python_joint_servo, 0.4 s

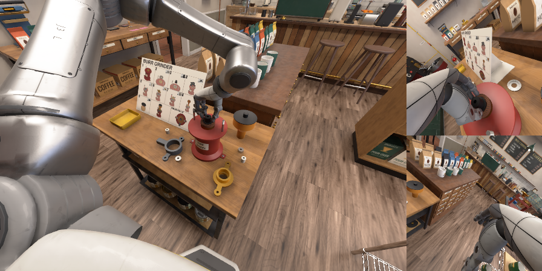R joints 16 107 31 109 -75 94 -150, 406 -389 444, 0 0 -100, 100 0 0, 104, tips 9 -10 133, 25 112 135, 7 113 135, -11 113 131. L joints 116 53 -109 106 -87 94 -38, 542 203 197, -1 0 -100, -27 -96 1, 30, tips 15 -28 134, 26 -74 135, 7 -74 135, -11 -43 71. Torso joints 646. Base. Head 25 45. Camera 128 32 546, 64 30 -71, 42 -91 0
right.servo_j([0.274, 1.859, 0.541, 1.894, -1.306, 1.634, -2.613])
right.gripper.move(0.104)
right.move_thumb(0.009, -0.010, 0.133)
right.move_index(0.025, 0.112, 0.135)
right.move_middle(0.007, 0.113, 0.135)
right.move_ring(-0.011, 0.113, 0.131)
left.servo_j([2.020, 0.930, -1.907, 1.855, -1.517, 1.644, -0.670])
left.gripper.move(0.030)
left.move_thumb(0.015, -0.028, 0.134)
left.move_index(0.026, -0.074, 0.135)
left.move_middle(0.007, -0.074, 0.135)
left.move_ring(-0.011, -0.043, 0.071)
torso.move(0.646)
base.move(0.000, 0.000, 0.000)
head.move(0.433, 0.791)

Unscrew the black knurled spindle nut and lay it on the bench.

right.servo_j([0.274, 1.860, 0.539, 1.893, -1.306, 1.633, -2.615])
left.servo_j([1.998, 1.191, -1.826, 2.123, -1.859, 1.274, -1.391])
left.gripper.move(0.031)
left.move_thumb(0.015, -0.028, 0.135)
left.move_middle(0.007, -0.074, 0.136)
